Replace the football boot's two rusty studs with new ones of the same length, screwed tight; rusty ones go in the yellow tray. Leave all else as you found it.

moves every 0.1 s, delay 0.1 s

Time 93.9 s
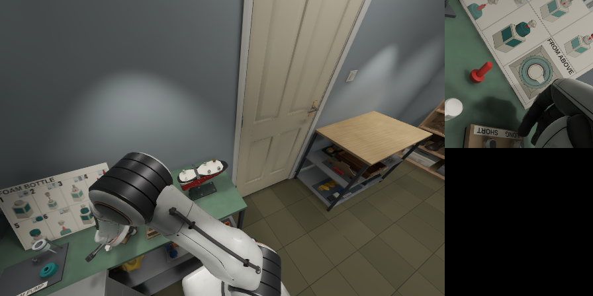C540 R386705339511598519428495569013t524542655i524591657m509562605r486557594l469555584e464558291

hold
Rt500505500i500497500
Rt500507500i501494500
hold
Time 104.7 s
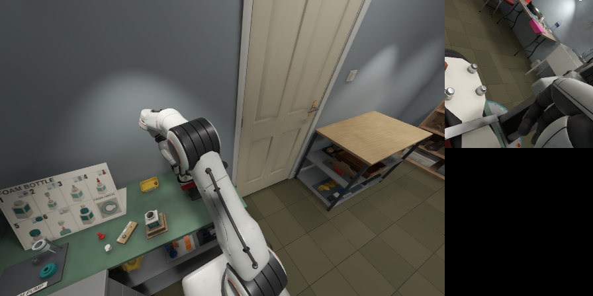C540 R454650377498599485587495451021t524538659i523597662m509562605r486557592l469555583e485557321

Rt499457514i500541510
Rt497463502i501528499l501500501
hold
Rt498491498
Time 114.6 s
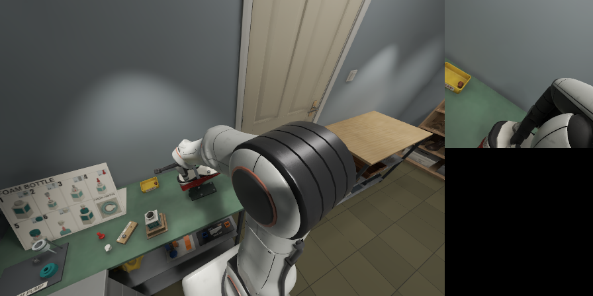C540 R454656379500600501466499594002t521549676i523580678m510564589r486560580l469559573e519534278

R502500498501515499500
R502500498501519499500
R501500498502523499500
R501500498503526500500
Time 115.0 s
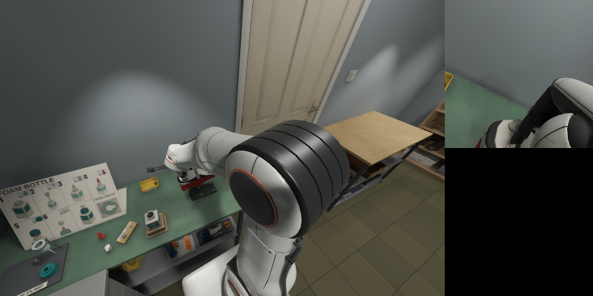C540 R454656379501600502490498599001t522549676i523580678m510564589r486560580l469559573e517535280

R502499498503529500500
R501499498503533500500
R501500498502536499500
R501499498500538499500
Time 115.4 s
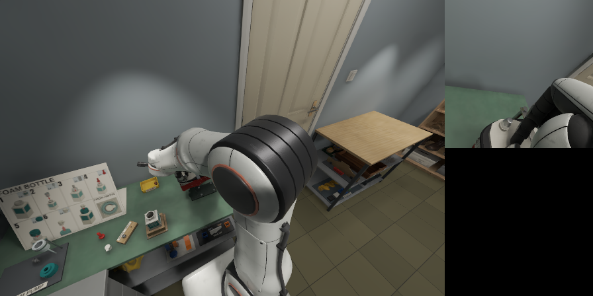C540 R455656379502600506534494594001t522549676i523580678m510564589r486560580l469559573e508536286

R500499499499540499500
R500499499499541499500
R501499499500542499500
R501499499500545499500
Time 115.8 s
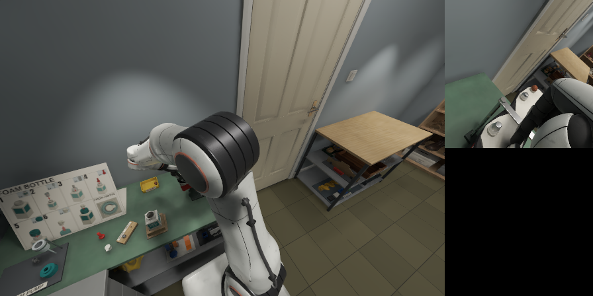C540 R455656379505600504582494557002t522549676i523580678m510564589r486560580l469559573e494542297

R500499499499546500500
R500499499499548500500
R501499499499549500500
R501499499499550500500
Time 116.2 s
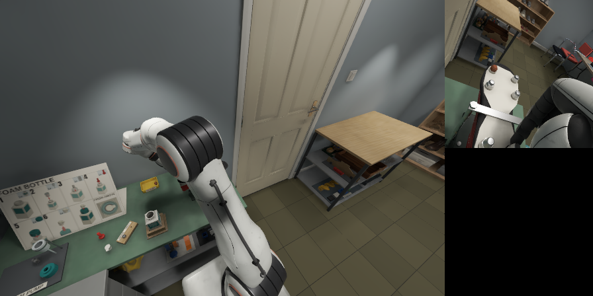C540 R454656378506600500599494490001t522550676i523580678m510564589r486560580l469559573e484553312

R501499499499550500500
R501500499499549501500
R501499499499545501500
R501499499499539501500t502514496i502486495r500501499
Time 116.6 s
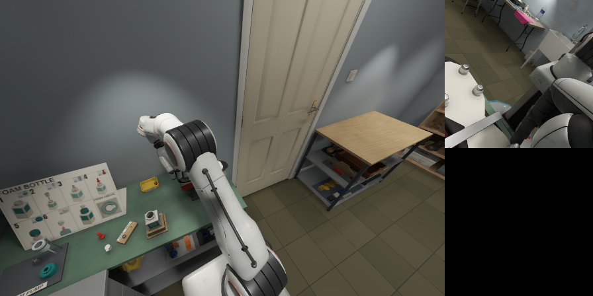C540 R454656378505600496566494425002t522549676i523580678m510564589r486560580l469559573e485561325

R501499499499523501500t501505499i501495499
R501497499t500499500i500501500r500499500
R501493498500500501500t500499500i500501500r500499500
R501488499t500499499i500502499
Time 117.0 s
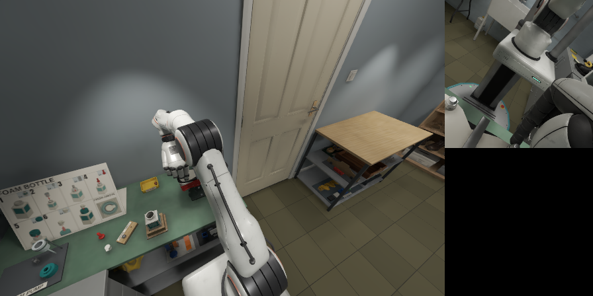C540 R454656378503600494542493409004t522547677i523582678m510564589r486560580l469559573e487561327

R501485499t500499500i499503500
R501486500t500495500i499508500m500499502r500500502l500499502
R501492500t499489500i498512500m500500503r500499502l500500504
R501497500t499491500i499511500m499499510r500498508l500499505
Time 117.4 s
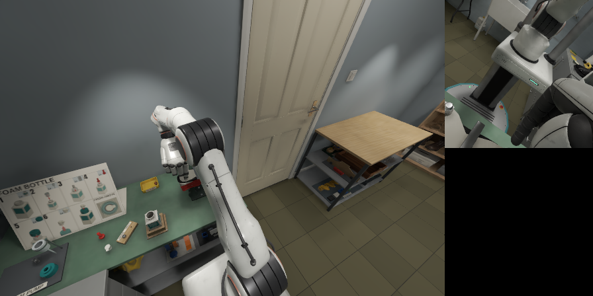C540 R454650378502600495542494410010t522544676i522587678m510563590r486560581l469559574e488560326

Rm499499506r500498506l500499505
Rm500497507l502496505
R502500499500497500500m500498506r500500503l501498504
R502500499500483500500r500500503l501498504
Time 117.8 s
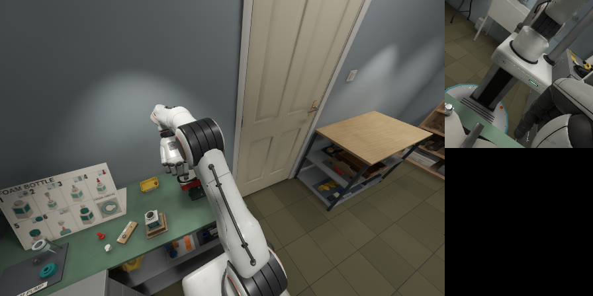C540 R454650378502600494543494410021t521537676i522596678m509560599r486557588l470556581e488560326

R501499498500467500500r500500503l500500503
R501498498500457500500m500501502r500500503
R501498499501452499500r500500503
R502499499501449499500m500501502
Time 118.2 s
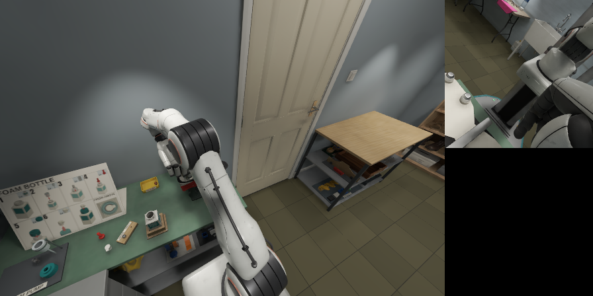C540 R455650378504600496581494442021t521536676i522597678m509560603r486557592l469555584e484556318

R501499499500449499500t500502500i499497500m500501502
R502502499500449500500t500505500i500495500
R502506500501449500500i500495500
R502509499501450500500t500504500i500494500
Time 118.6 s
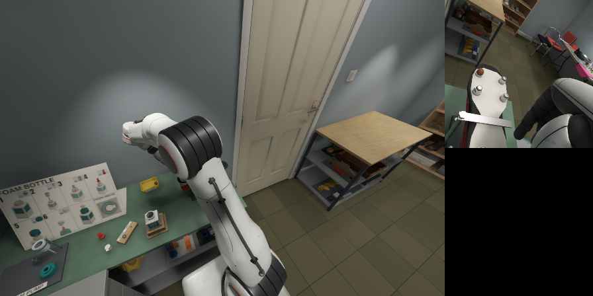C540 R455651378506600500599494514017t521540676i522593678m509561605r486557594l469555584e490546303

R501510499501451500500t500504500i500494500
R501509499501455500500i500494500
R502506499501462501500t500504500i501494500
R502503499501477501500t500504500i501494500
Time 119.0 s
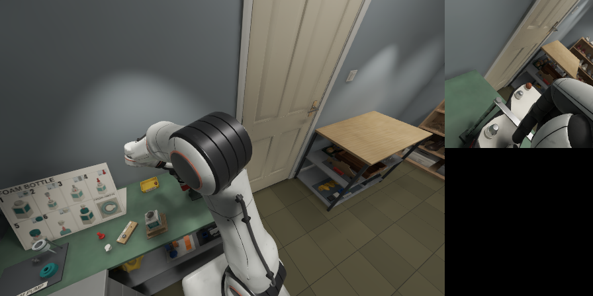C540 R455656379505600504567494574009t521544676i522586678m509561606r486557594l469555584e502538291

R501500499t500504500i501494500
Rt500504500i501494500
Rt500504500i500499499
R501500500500502500500t500501500i500495499
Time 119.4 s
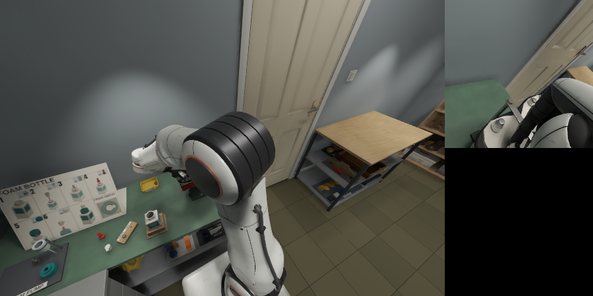C540 R455656379504600505557493582002t521548677i523582679m509561606r486557594l469555584e504538289

R501500500500512500500t501507498i502488497m500500498r499500498l501500499
R501499500500524500500t501515495i503481494m500499495r500500496l501501496
R500500499500533500500t502520493i504478491r500500496
R500500499500538500500m500500495r500500496l501501496
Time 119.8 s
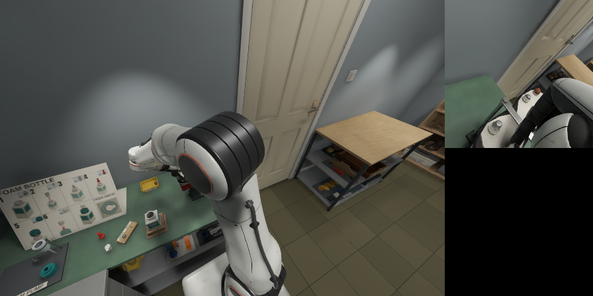C540 R455656379505600504575494566001t519548677i523580679m509561602r486557591l470556582e496541295

R499499500500541500500t506520493m500500495r500500496l501501497
R499499501500543500500t509519494m500500495r500501496l501501497
R498499502500543500500t511515496i503481493m500500496r500501496l500501497
R498498503500544500500m500500496r499501496l500500497
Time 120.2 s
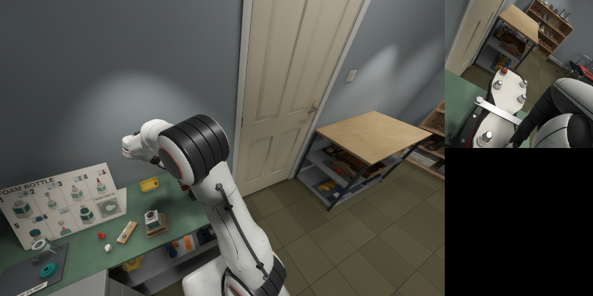C540 R455656377506600501599494511000t516553675i524578678m509561596r486558586l470557577e486549308

R499498504500546500500m500500496r499501496l500501497
R500499504500546500500
R501499504500546501500t511515495m500501497r500501497l500501498
R502499504500545501500
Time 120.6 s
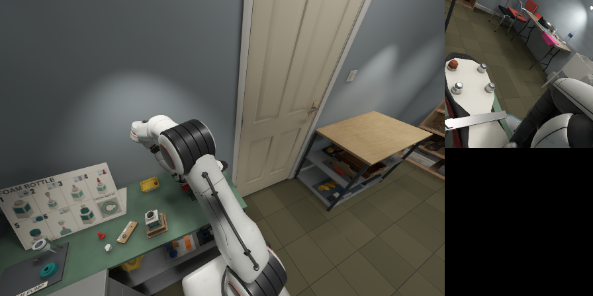C540 R454656377506600497584493446000t517553675i524578678m509561592r486559582l469559574e483559321

R503499504500544501500m500502498r500502498
R504499504500542501500
R505499504500539501500
R506499503500536500500
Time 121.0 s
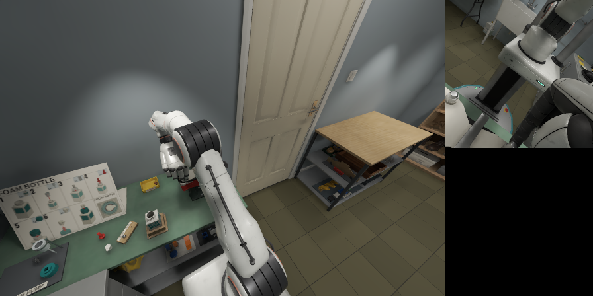C540 R453656377502600494535493407000t518553675i524578678m509563589r486560580l469559573e489562328

R506499502501531500500
R506499502501526501500t509512496i501487495
R507498501500516501500t503504499i500496499
R506497501t501500500i500501500
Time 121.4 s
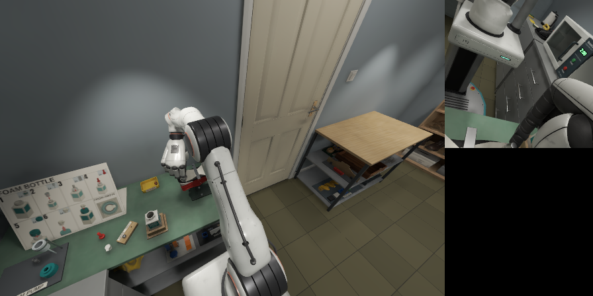C540 R453656378500600494494494400000t517552675i523578678m509563589r486560580l469559573e495559329

R506492500t501499500i500501500
R505488500t502499500i500501500
R504485500t502499500i500501500
R501486500500498500500t502495500i500507499m500499502r500499502l500499502
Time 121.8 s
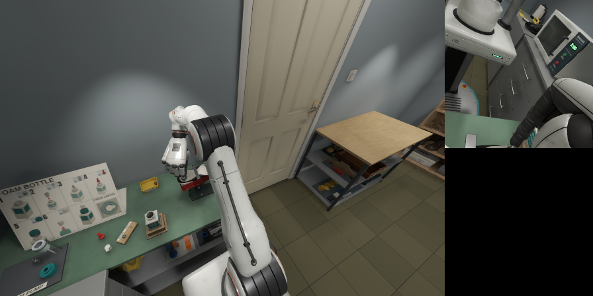C540 R454653378499600494492493401001t516550675i523580678m509563589r486560580l469559573e495558328

R500491499500489500500t503488501i499513500m500500506r500496504l501498505
R500497499500477500500t503487501i498514500m500499506r500498508l500499504
R501500499500468500500t503493501m499499510r500499506l501498507
R500500499500462499500i499504500m499499508r500500504
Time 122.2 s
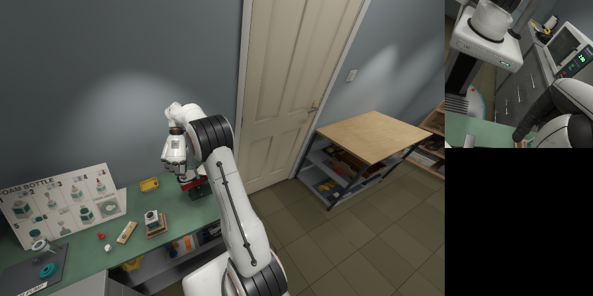C540 R454650378500600494515494401019t520538676i522593678m509562596r486557586l469557577e491559327

R500499498500458499500m499500507r500500503l501499505
R500500498500454499500m500500503r500500503
R501500498501452499500m500500503r500500503l500500502
R502499499501452499500r500500503
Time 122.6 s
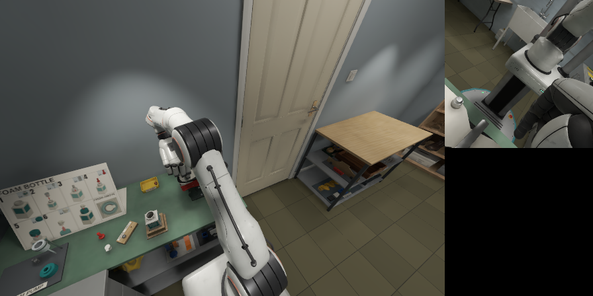C540 R454650378503600495571494430021t521537677i521596678m509561604r486557591l470556583e485557320

R502498499501452499500r500500503
R502499499500452499500m500501501l501500501
R501499499500452499500
R501499500501452499500
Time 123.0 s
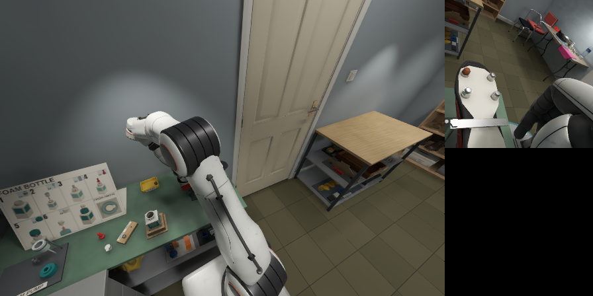C540 R455650378505600498600495494021t521537677i521596678m509561605r486557594l470556585e487548307

R502498500501452500500
R502499499501453500500t500503500i500496500
R502502499501454500500t500505500i500494500
R501506499501455500500i500494500
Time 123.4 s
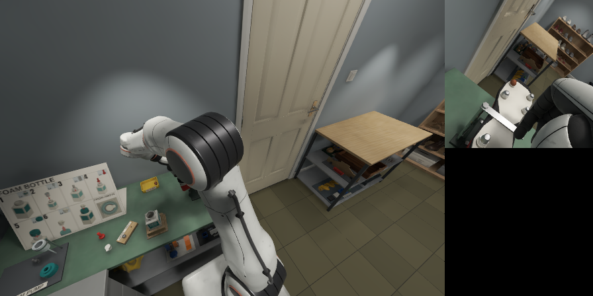C540 R455650379505600503580494560018t521539677i522594678m509562605r486557594l470556585e500539293

R501510499501457501500t500504500i500494500
R502511499500459501500t500504500i500494500
R501510499499464501500t500504500i501493500
R501507500499470501500t500504500i501493500
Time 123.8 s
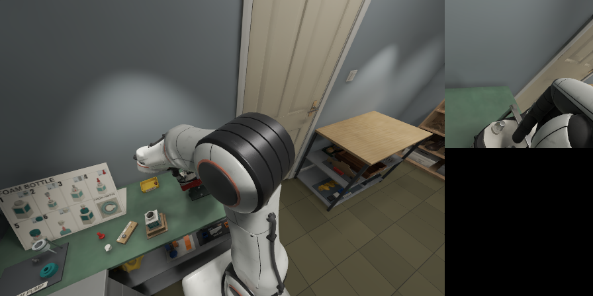C540 R455655379503600505529495595009t521544677i522587679m509562606r486557594l470556585e512535284

R501503500499482501500t500504500i501493500
R501500499t500504500i501493500
Rt500504499i501495498m500500499
Rt501511497i502487495m500500496r500500496l500500497
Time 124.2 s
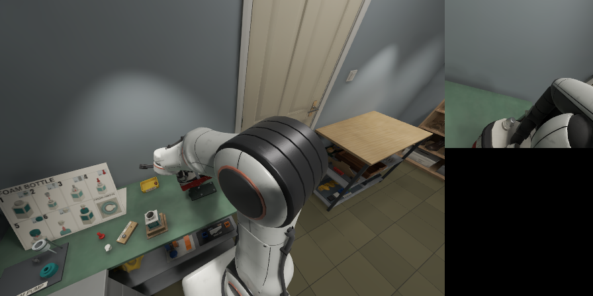C540 R455656379502600504508496600004t521547677i523582680m509562606r486557594l470556585e515535281

R501500499501502500500t501518494i503480492m500499495l501500496
R501500499502511500500t502519494i504479492m500500495r500500496
R500499499502521501500t502520494i504478492m500500495r500500496l501501496
R500499499501530501500t502519494m500500496r500500496
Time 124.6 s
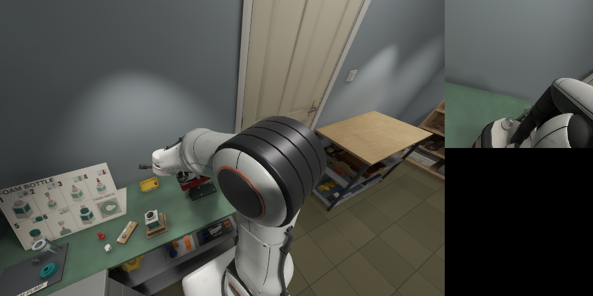C540 R455656379502600505519494598001t521549676i524580678m509562600r486557590l471556581e512535283

R500499499500535500500m500500496r500500496l500501497
R500499499500539499500t505519494m500500496r499501496l500501497
R500499499500541499500m500500496r499501496l500501497
R500499499500543499500i503480492m500500496r500501496l500501497
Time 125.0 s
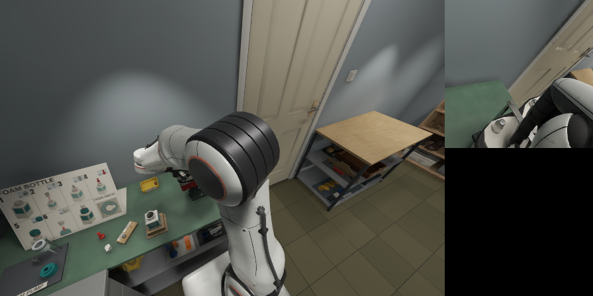C540 R455656379504600505567494574001t519549676i524580679m509562594r486558584l470558576e499539293

R500499499499545500500t507519494m500501496r500501497l500501497
R500499499499548500500t511519494r500502498
R499499500500549500500
R498499503500550500500t515517495m500501499r499502499l500501499
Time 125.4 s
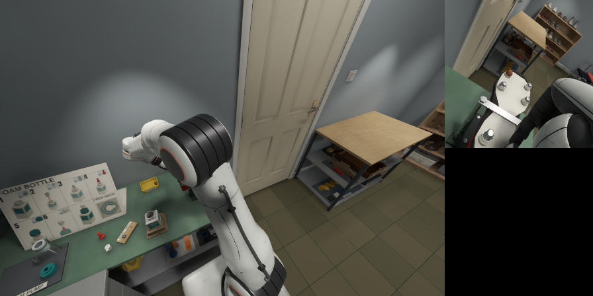C540 R455656377506600501599494515000t513553675i524578678m509563590r486559581l469559573e486549307

R498498505500550500500t510515496i502481493r499502499
R499498506500551500500
R500499506500552501500
R502499506500550501500
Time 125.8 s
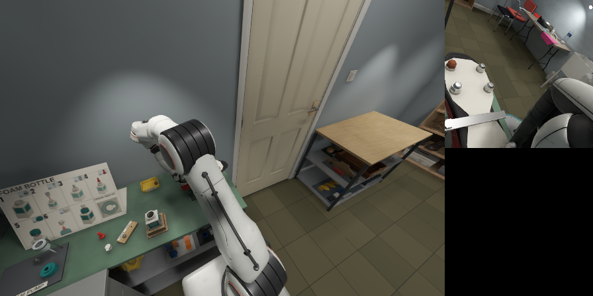C540 R454656377506600496582493443000t514556674i523577678m509564589r485561580l469560572e483560322

R503498505501548501500
R504498505501545501500
R505499504500540502500
R506498504500536502500
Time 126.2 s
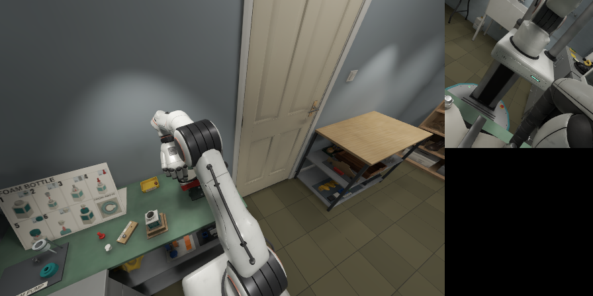C540 R453656377503600494526493404000t513555674i523576678m509564589r485561580l469560572e490562329

R506498503501530501500t510513496i503483493
R505498503501518501500t511505498i502492496m500500503r500499502l501499502
R506496503t510492502i499508500m500499505r500497509l502497507
R506492503t509483503i498519501m500498513r500498507l501498507
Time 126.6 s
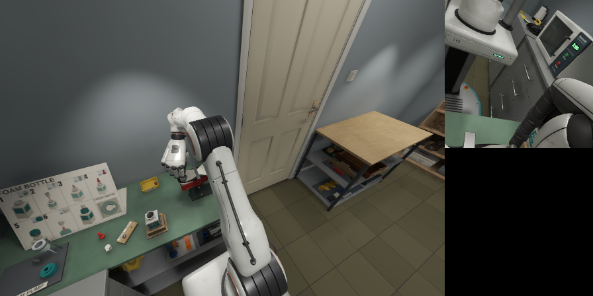C540 R453656378500600493491493401000t512555674i524576677m509564591r486560581l469559574e494560329

R505487501t509482503i497520501m500499507r500498510l500499504
R503485500t506486501r500499507l500499502
R501486500501498501500t501495500i499504500m500500503r500499504l500500502
R501491500500488500500t499500500m500500503r500500502l500500502
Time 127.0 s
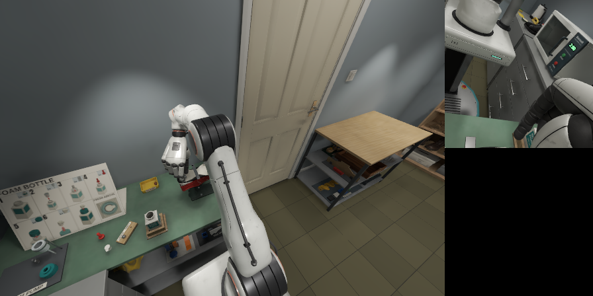C540 R454651378499600494492494401024t523535677i521597678m509563600r486557593l469556580e495558327

R501497499500476500500t499502500i500499500m499500503l500500502
R500500499500467500500m499500503l501500502
R500500499500462499500t500501500
R500500499500458499500m500500502l501499502
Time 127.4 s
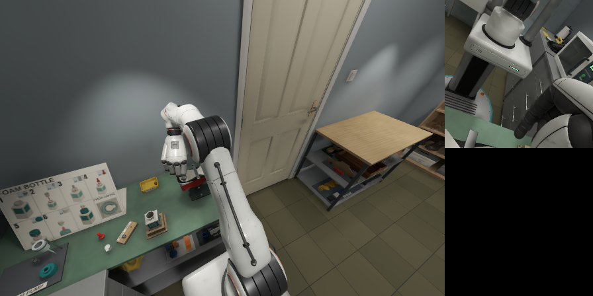C540 R454650378501600494529494405022t522536677i521597678m509562604r486557594l469557583e489560326

R500500498500455499500
R501499498500452499500
R501499499501452499500
R501499499501452499500
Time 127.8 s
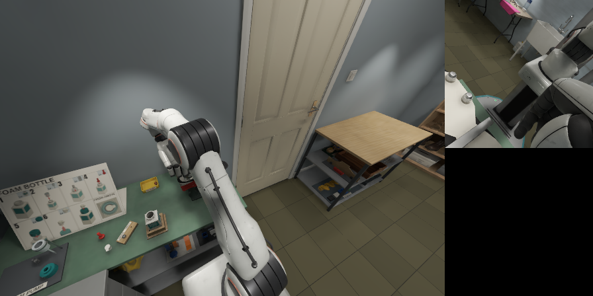C540 R454650378504600496582495444022t522537677i521597678m509562605r486557594l470556584e485556317

R502499499500452499500
R502499499500452499500
R502499500501451499500
R501498500501451500500
